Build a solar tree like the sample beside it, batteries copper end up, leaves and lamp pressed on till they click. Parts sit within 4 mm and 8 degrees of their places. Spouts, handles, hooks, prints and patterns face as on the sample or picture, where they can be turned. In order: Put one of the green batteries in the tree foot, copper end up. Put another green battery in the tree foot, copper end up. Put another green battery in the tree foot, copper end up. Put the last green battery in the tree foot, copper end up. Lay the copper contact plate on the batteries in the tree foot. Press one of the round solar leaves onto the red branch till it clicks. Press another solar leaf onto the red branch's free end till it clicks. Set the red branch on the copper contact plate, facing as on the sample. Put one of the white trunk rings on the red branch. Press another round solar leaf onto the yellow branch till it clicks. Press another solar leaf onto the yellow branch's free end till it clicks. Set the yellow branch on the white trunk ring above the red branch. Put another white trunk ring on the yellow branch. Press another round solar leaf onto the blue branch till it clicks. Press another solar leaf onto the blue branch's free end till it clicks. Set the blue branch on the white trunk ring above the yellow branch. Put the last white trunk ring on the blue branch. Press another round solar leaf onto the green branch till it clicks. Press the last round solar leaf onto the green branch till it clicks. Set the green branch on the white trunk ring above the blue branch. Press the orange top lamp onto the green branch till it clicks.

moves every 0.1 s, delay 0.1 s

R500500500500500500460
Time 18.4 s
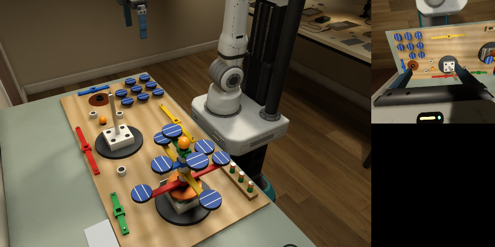C539 R457580469500600501550500413110e542536506

R504499496500498499460
R511498488501496498460
R521499478502492497460
R530502469503489496460
R536505463504487495460
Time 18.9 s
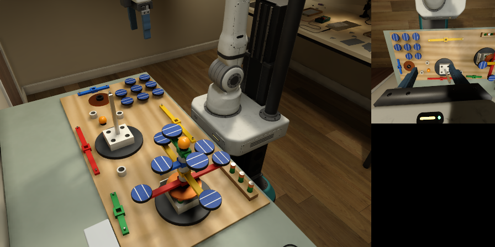C539 R465580461504600504558501419071e542536507

R538506460504486495460
R539508459504486494463
R539509460505486494500
R539510460505485494500
R538511459505485495500
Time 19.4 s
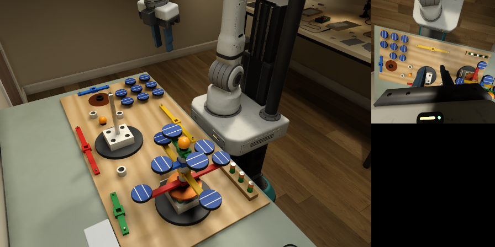C539 R485584441511598514577501436026e538536504

R538512459505485495500
R538514459506486496500
R538515460506486496500
R537516460506485496500
R536518461506485496500
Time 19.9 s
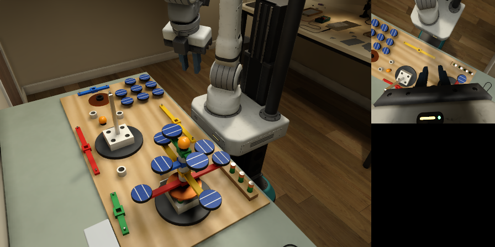C539 R504591420511595528591501459025e532537491

R536521461506485497500
R535523462506486497500
R534525463506486497500
R531529464506486498500
R530532466507485499500
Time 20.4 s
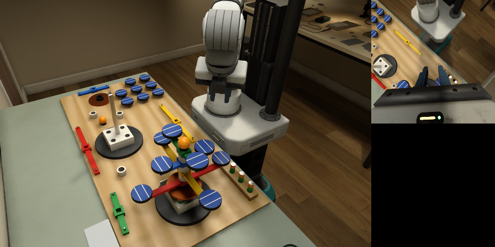C539 R522604401506591541599501484025e532542469

R528536469507485499500
R525541472507486499500
R520545477506486500500
R516549481506486500500
R511548487506487500500
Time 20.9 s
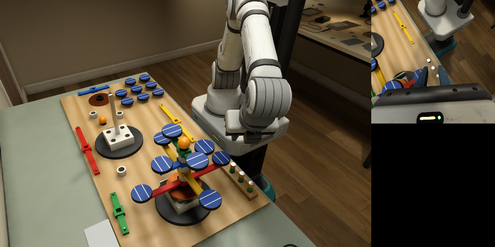C539 R534625387494585553600501510025e538553447

R506544492505488500500
R502535496504490501500
R501525499503493501500
R500516499502496501500
hold
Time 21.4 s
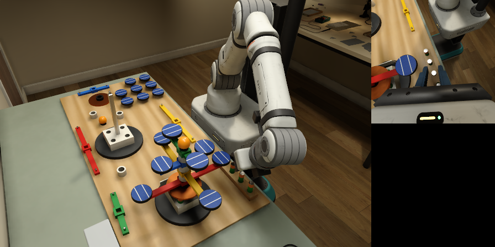C539 R536642385485580558597500525025e541560438

hold
hold
hold
hold
R500508500
R501516499
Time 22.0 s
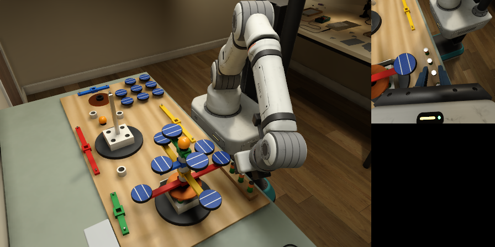C539 R536643385484580557597501525025e541561438

R501520499500500499500
R501518499
R500513500
R500509500
hold
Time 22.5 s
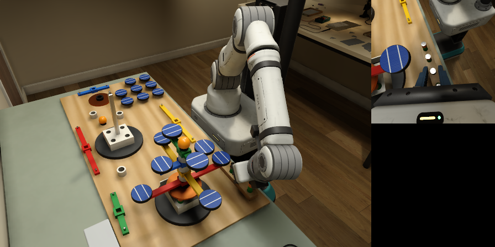C539 R536651385485580557597500525025e541563435

hold
R500500500
hold
R500500500500500500475
hold
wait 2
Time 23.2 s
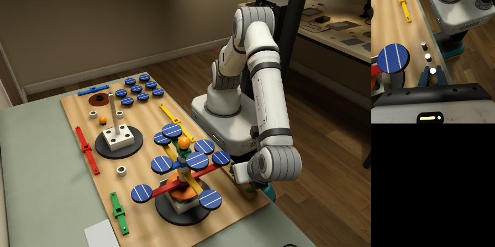C539 R536652385485581557597500525013e541563435

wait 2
R500498500
R500490500
R500479501
R498466504499495500500
R496457508500491500500
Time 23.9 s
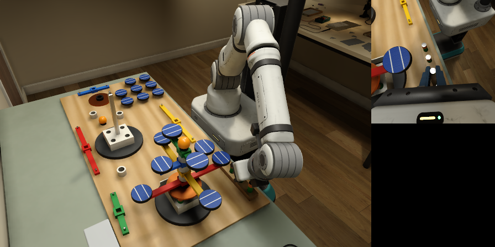C539 R536646385485581557597500526013e541560438

R492453516500488500500
R487456525500487501500
R481463534500486501500
R476471538501487500500
R471480540501487500500
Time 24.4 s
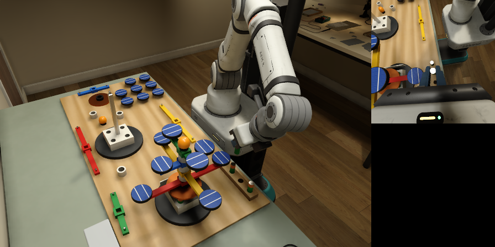C539 R529625397472581552588500547013e540547457

R467487540500487500500
R463493539500486501500
R459497537500487501500
R457502533500487500500
R455505529500487500500
